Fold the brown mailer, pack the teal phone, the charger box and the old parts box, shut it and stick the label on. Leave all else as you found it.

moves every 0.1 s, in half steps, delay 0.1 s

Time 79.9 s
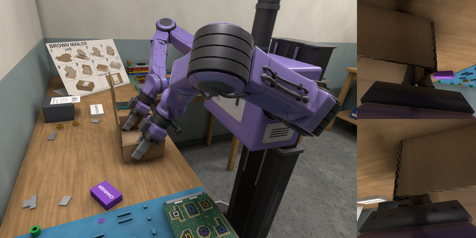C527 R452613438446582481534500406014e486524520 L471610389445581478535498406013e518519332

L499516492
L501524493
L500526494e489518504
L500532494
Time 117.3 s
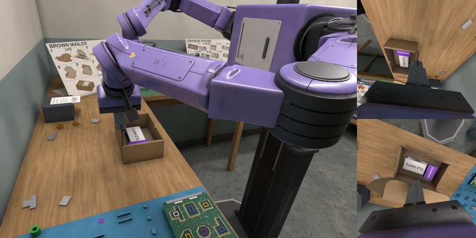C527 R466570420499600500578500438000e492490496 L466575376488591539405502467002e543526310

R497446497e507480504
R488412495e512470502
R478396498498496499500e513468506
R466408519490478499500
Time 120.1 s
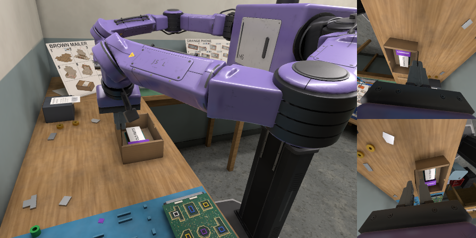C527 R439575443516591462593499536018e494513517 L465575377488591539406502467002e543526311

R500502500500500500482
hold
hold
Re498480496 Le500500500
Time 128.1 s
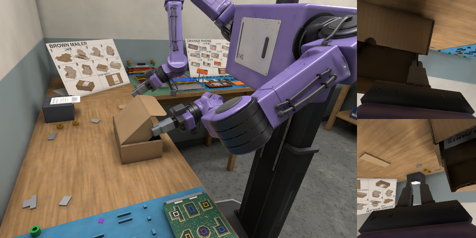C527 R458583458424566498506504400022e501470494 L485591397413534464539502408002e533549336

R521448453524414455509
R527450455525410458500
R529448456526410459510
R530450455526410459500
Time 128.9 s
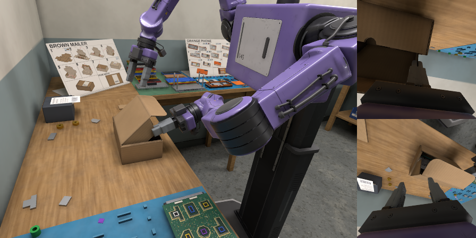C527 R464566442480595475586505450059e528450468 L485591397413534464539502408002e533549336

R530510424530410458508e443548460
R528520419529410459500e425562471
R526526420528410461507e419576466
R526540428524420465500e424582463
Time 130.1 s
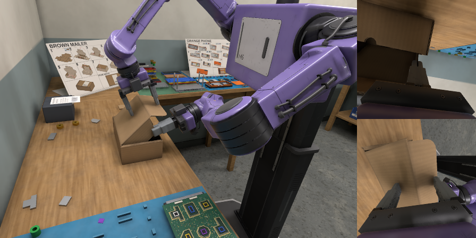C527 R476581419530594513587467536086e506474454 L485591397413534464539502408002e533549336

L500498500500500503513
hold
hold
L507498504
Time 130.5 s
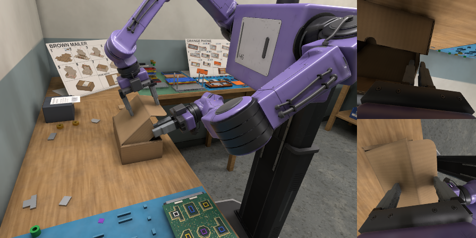C527 R476581419530595513588467536086e506474454 L485591397413533464539503408015e533549336

L518494507e514520499
L532488514e527540499
L544484516e544558500
L550482487500480500500e585598501
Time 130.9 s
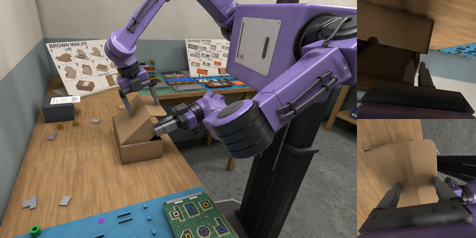C527 R476581419530595513588467536086e506474454 L487590398413533464539503408015e535551336

L547484441500454500496e633630510
L526484397510440482500e645620504
L498484375526444459500e624584495
L463488383535470446500e565522466
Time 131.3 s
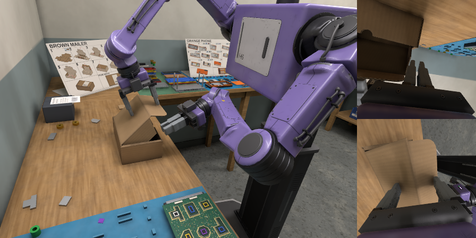C527 R476581419530595512588467536086e506474454 L494587393421536450554504416011e551569337

L438494409538502443500e508466431
L427500441529538453500e478412390
L426506467520570464500e480380368
L432514482513590475500e501374371
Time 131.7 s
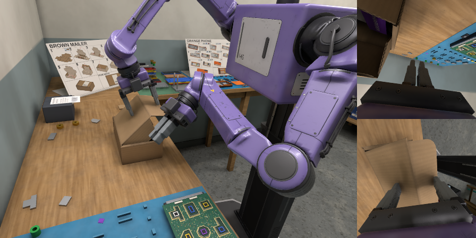C527 R476581419530595512588467536086e506474454 L486587376440566455561500420011e557567328

L435520490510600479503e523388389
L439522495510604482500e531406414
L440522497510606482494e529424438
L443522496510606482500e515438458
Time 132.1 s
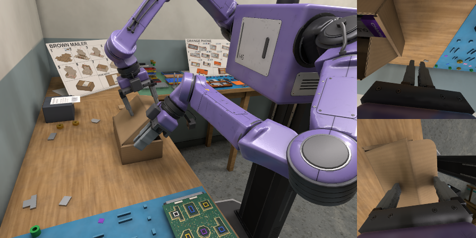C527 R476581419530595513588467536086e506474454 L476590374437577491514500401014e558549310

L445522493511606483500e497454479
L447522492511604483500e473470501
L445522493511604483494e448488524
L441526508511598483500e421508554
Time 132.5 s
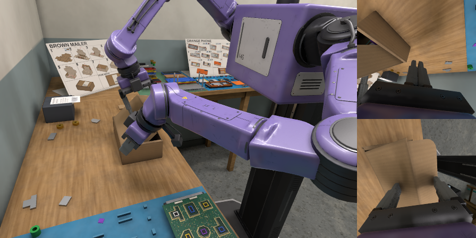C527 R476581419530595513588468536086e506474454 L467594373452583529457507410006e559541305

L437532528510592485500e401520584
L439542569510578488500e388526612
L441550610508562491500e387524638
L451550639505544494500e399518645
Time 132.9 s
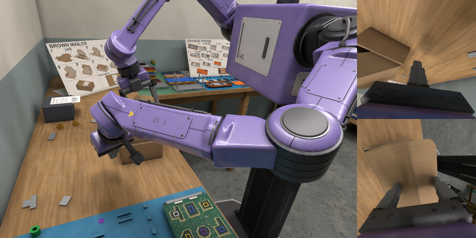C527 R476581419530595513588467536086e506474454 L457599376481584551420517443000e544543316

L458542650501530496500e416510646
L469528636500518497500e440502624
L480516611e459498596
L489506575e478496560
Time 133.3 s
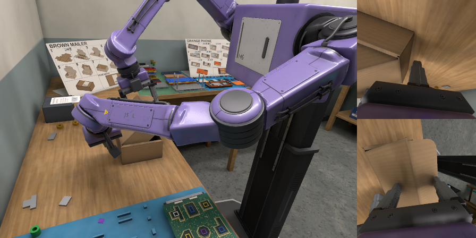C527 R476581419530595512588468536086e506474454 L449606398496583556410521462000e529545339

L495502540499500502500
hold
hold
hold
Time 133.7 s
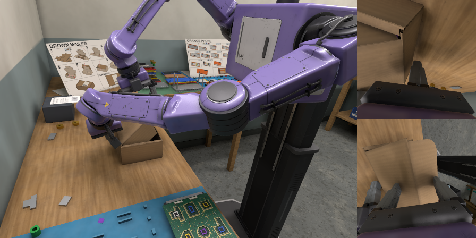C527 R476581419530595512588467536086e506474454 L448607408496583556410521463000e527545347

R503516500493502518500 L509500505
R502532501486502535500 L516500509500502500500
R499542502481500547500e533460504
R494540500480500549494e530468502
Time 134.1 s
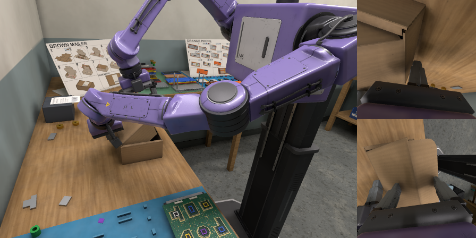C527 R476583419523597510590475536086e508471454 L449607408496583556410521463000e527545346

R490530497482498540500 L503500503
R484520494487500531482
R481510492492500519500
R481506492
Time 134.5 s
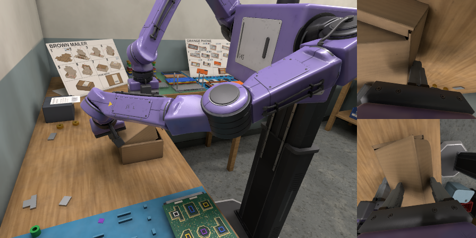C527 R475588418500600500593501538067e513467453 L450607409497583556409521463000e527545345

R484504494498500506500e487506513
R488502495e476506529
Re466508544
Re460512550
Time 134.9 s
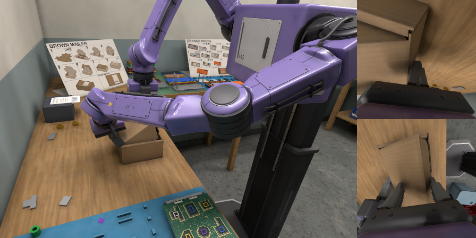C527 R473589418495600498592505538067e512467454 L450607409497583556409521463000e527545345

Re458516556
R496502499497502503491e465516551
R498512499493502515500e492502519
R502520501489502525500e515490489
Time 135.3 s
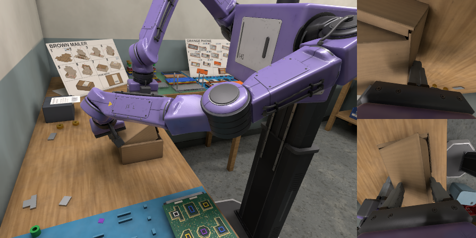C527 R473589418495600498592505538065e505469463 L450607409497583556409521463000e527545345

R504518501492500522500e511492491
R503510500494500513500e491502514
R500504500498500506497e472516539
R498502499499500502509e462526554
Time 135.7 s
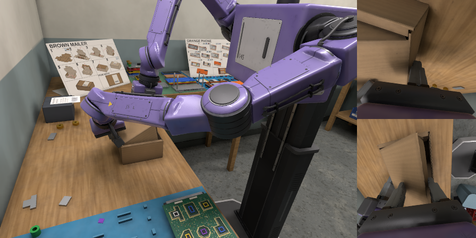C527 R473591418484599494591517537058e506469463 L450607409496583556409521463000e527545345

R499508502498500506500e472522539
R502516501493500518500e507498485
R506522502493500515504e519492461
R513520506503500497500e493510496
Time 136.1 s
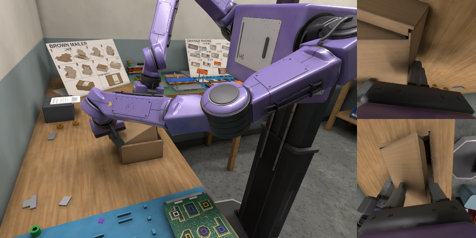C527 R473592418480598492591521537058e503471468 L450607409497583556409521463000e527545345

R519518508509500476505
R519518511513500466500
R515520510513500466500
R509520508512500471500
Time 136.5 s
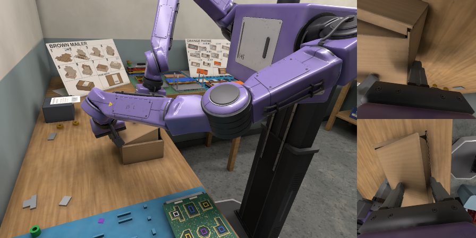C527 R476595418485599494591516537068e500474470 L450607409497583556409521464000e527545345

R506518505511500475500
R505514504508500478500
R505512504508500481500
R503510503506502484500
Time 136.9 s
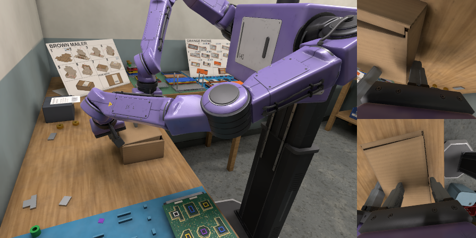C527 R477597419499600499593501538068e495481474 L450607409497583556409521464000e527545345

R503510503505502488500
hold
hold
hold
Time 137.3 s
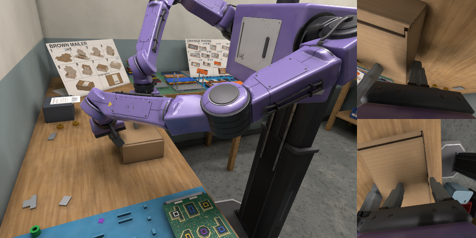C527 R477598419505600502593495537068e493484475 L450607409497583556409521464000e527545345

hold
hold
R489474517503500500500 L493492496497500500500
R472446534503502505497 L488482493493500502500
R435438565509506523500 L482470490489500501500
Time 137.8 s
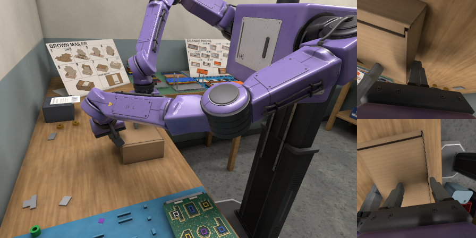C527 R477598420505600502593494537068e493484475 L450607409497583556409521463000e527545345

R406448593514510543497e536434520 L485462490486502501500
R385466615518514557500 L487452487485502503500
R376474623520514564497 L490446487482502503500
R372478628520514566500e545452444 L494442485481502505500
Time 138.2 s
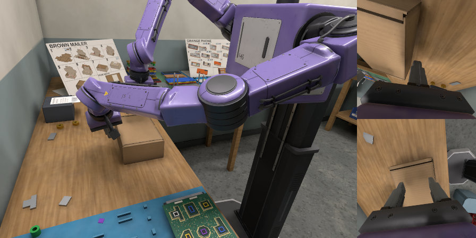C527 R464589432487599508594510533062e498474479 L447601407496587550409518463000e525541346

R372478628519514568497e541468420 L502442488481502505500
R372476628519514568500e532490409 L508442494482502503500e493468486
R372476628519514568496e515514416 L516444503480502502500e493468489
R370482623519514568500e486542442 L521448512480502502500e492470494
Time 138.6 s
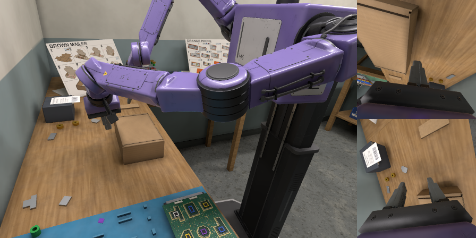C527 R444586453454586520587540528056e505468469 L447592405494591541408511462000e524535343

R371492613514512567497e461564478 L525458521480502502500
R385508584498496564500e442570535 L526466525483502501500
R402520551478478560497 L525476526486502501500
R425526524468466551500 L523482522489502501500
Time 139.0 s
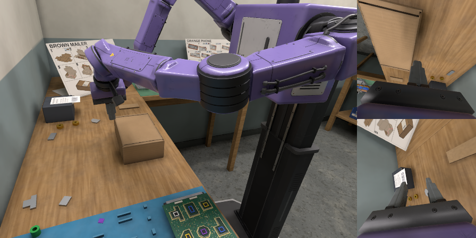C527 R423584471428563530570566527049e501475464 L451584408494595531408506462000e523530342

R447526507467464543497 L519488518492502501500
R459522499470468535500 L514492514493502502500
R467526499474472531500e471566547 L514494512494500500500
R466526503476474532497e481572439 L512494510494500500500
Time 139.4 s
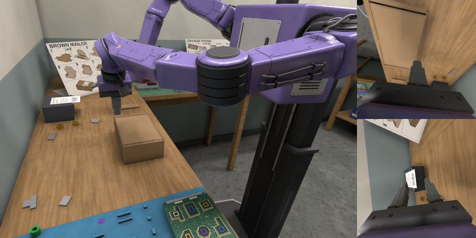C527 R413589475411546507546585525043e492486482 L454582411493597525407503463000e522528343

R460530501471468538500e485606378 L511494512494500500500
R451530490464460543497e486640392 L513494513494502500500
R449532480460452545500e488664456 L513494513494502500500e498494506
R452534483460452545497e491672516 L513494513494500500500
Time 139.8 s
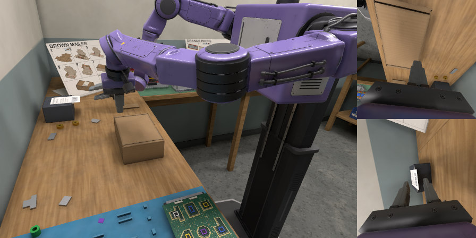C527 R406593476404527487524595517037e489501471 L456581413493597522407501463000e521526344

R468530491468462535500e498644537 L510496513494500500500
R484520497479476525497
hold
L503498497
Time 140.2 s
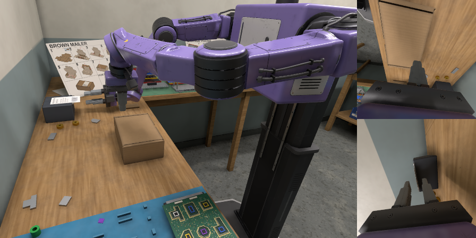C527 R399598474407502463502600501031e488524474 L457581415492598519407500463000e521525345

hold
hold
hold
hold
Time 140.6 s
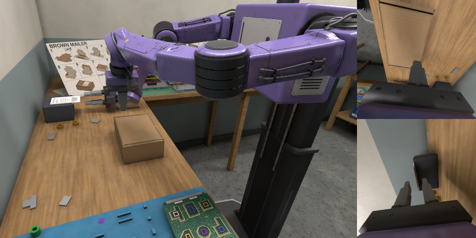C527 R400598473408500462500600500031e488526474 L457580415492598519407500463000e521525345

R496500499
R472498487e507518482
R448498478e513538472
R451500477
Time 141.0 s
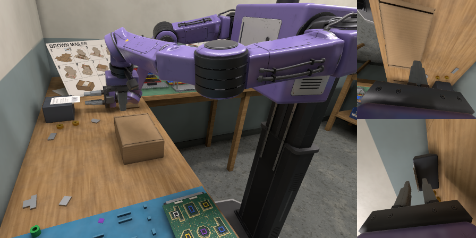C527 R398598474408500462500600500031e488527474 L457580415492598519407500463000e521525345

R469500484
hold
R497498497500502500497
hold
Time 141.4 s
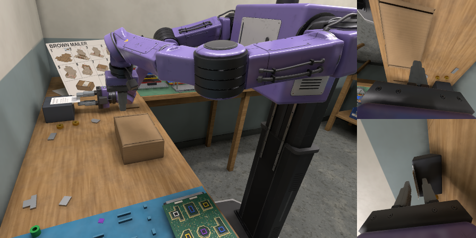C527 R392598471408500461500600500031e490532471 L457580415492598519407500463000e521525345

R500500500500500500497
hold
R500500500500500500497
hold
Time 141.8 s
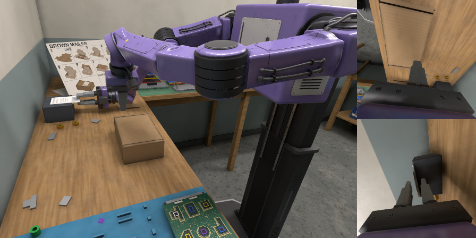C527 R392598471408500462500600500025e490532471 L457580415492598519407500463000e521525345

R501498498500500500497
R501500498
R500500500500500500497
hold
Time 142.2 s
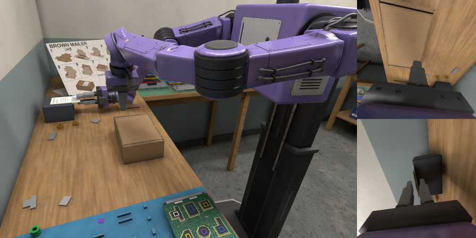C527 R392598470408500462500600500019e490531471 L457580415492598519407500463000e521525345

R502500501500500500497
hold
R500500500500500500497
hold
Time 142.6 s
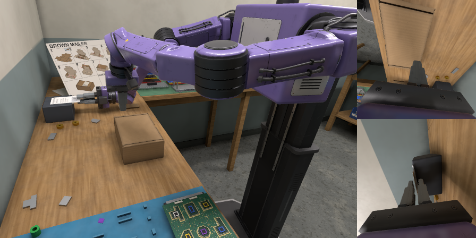C527 R392598471408500462500600500013e490531471 L457580415492598519407500463000e521525345

R500500500500500500497
hold
R500500500500500500497
hold
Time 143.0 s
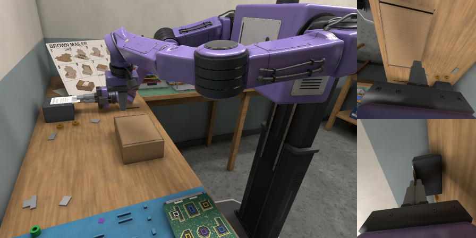C527 R392598471408500462500600500005e490532471 L457580415492598519407500463000e521525345

R500504500
hold
hold
R510472501e500466472
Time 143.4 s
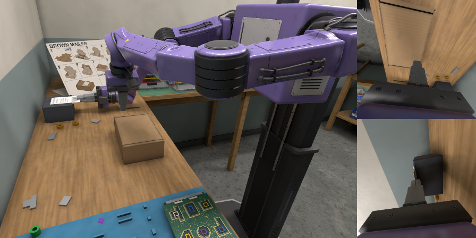C527 R392597471408499462499600500000e490532471 L458580415492598519407500463000e521525345

R527444499501500496500e498434449
R567428491e504404427
R609434476503500497500
R645456465503500497500
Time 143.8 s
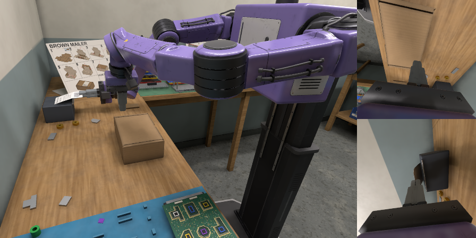C527 R398590470407501462501600500000e490524465 L457581415492598519407500463000e521525345

R661476458503500497500
R666492454501500496500e516428469
R669498451e506436500
R672498448501498496500
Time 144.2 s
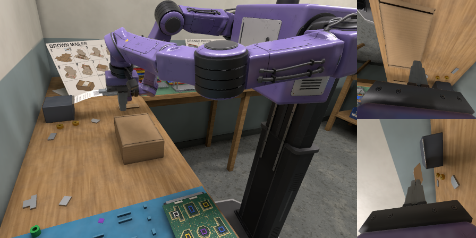C527 R423586464407504463504600501000e492509456 L457580415492598519407500463000e521525345

R672498448
R673498447503498497500
R667500441503498497500
R649498416
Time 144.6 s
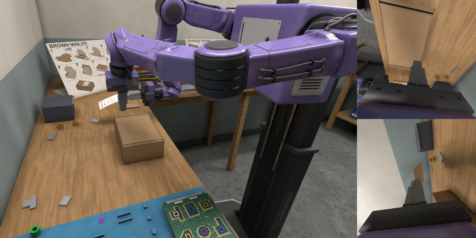C527 R450586456407507463506600503000e493502458 L457580415492598519407500463000e521525345

R625498391
R599498369
R578498364
R559498377
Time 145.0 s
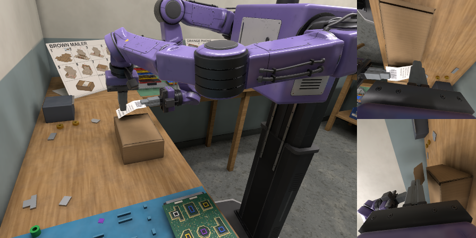C527 R470586440407508463507600503000e492503459 L457580415492598519407500463000e521525345

R543498403
R526498438498498499500
hold
hold
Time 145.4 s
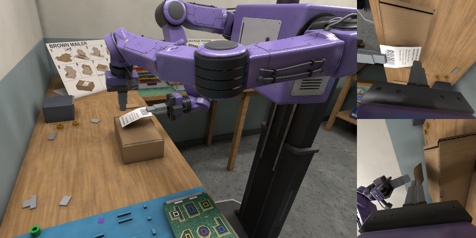C527 R476586425407508463507600503000e493506454 L457580415492598519407500463000e521525345

hold
hold
R500520500505500491500 L503532500
R502540501508500481500e510494482 L504562501500498500500
R500552500512500473500e506490490 L506580502
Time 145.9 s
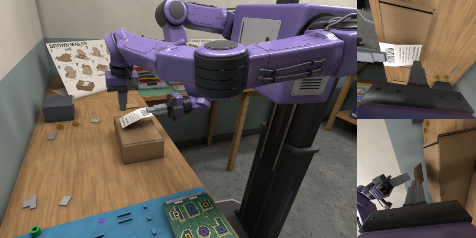C527 R477587424408509463508600503000e494505453 L457581415492598519407500463000e521525345

R500550500512498473500e498498509 L506576502
R500536500508498481500 L504564501
L504554501
L503540503
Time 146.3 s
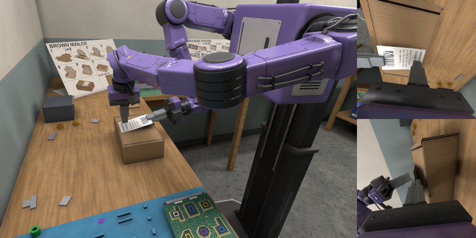C527 R477594424410523463521597509000e494505452 L458593415492598519407500462000e522531346

L503528500
L500516500
hold
hold
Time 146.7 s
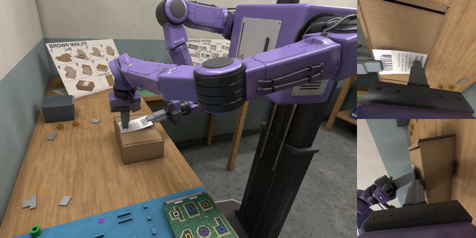C527 R477595424410525463523597510000e494504453 L459598415492598519407500462000e522533346

hold
hold
R502500501500500500512
hold
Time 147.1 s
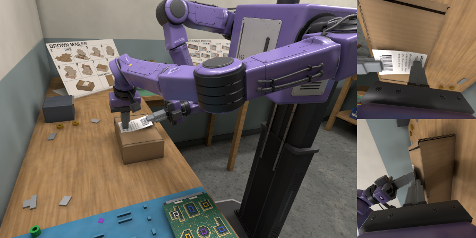C527 R477595424410525463523597510000e494504453 L459598415492598519407500462000e522533346

hold
hold
R503498503
R512492505
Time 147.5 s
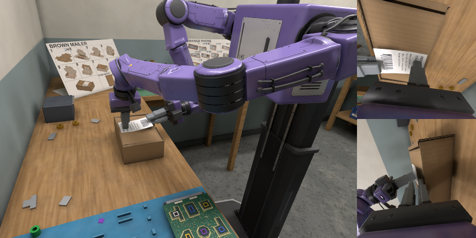C527 R477595424410525463523597510012e494504453 L459598415492598519407500462000e522533346

R525486511
R541486516
R536488538500504500500 L502502501
R510488569500508500500 L506488502e502500494
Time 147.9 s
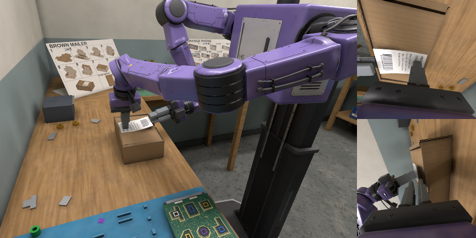C527 R481593426410525463523597510012e494504454 L459598415492598519407500462000e522533346

R479486603500514500509 L522480508e504498485
R456482630500520500500 L549478520e506496477
R451482642500522500509 L558490525e508496475
R450482643500524500500 L547510519e506506487
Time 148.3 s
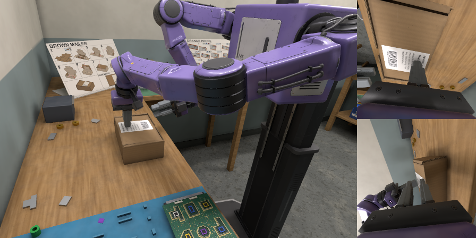C527 R480591439408525469524597508021e491504462 L461596416492598519407500462000e523533344

R454484629500522500506 L525522511
R461486606500518500500 L510524503
R471490575500512500503 L504518501
R485494542
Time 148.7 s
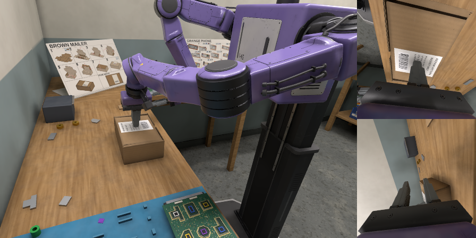C527 R472589461405525480525597506036e489498470 L467598419492598519407500462000e523534343

L503500500
L507486501
L522478508
L547476519e502490486
